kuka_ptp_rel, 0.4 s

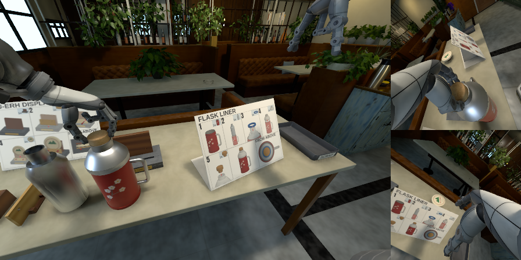R joints 103 99 -51 107 103 -98 37, 500 -444 489, 0 0 -100, 100 0 0, 104, tips 9 -10 133, 26 112 135, 7 113 135, -10 44 71. L joints 79 74 -45 125 107 -70 9, 534 156 282, 0 0 -100, -43 90 0, 45, tips 13 -18 134, 26 -80 135, 7 -80 135, -11 -43 71. Torso joints 622. Base. Camera 140 -23 520, 81 -21 -55, -25 -97 0

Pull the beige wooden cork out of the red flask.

L: PTP_REL {A1 0.52, A2 -0.14, A3 0.19, A4 -0.49, A5 0.45, A6 -0.49, A7 -0.04}
L: GRIP(28.2)
L: SET_thumb({thumb_x 1.7, thumb_y -15.3, thumb_z -3.9})
L: SET_index({index_x -0.9, index_y 9.6, index_z -2.1})
L: SET_middle({middle_x -0.4, middle_y 8.7, middle_z -2.0})
L: SET_ring({ring_x 0.0, ring_y 0.0, ring_z -3.8})
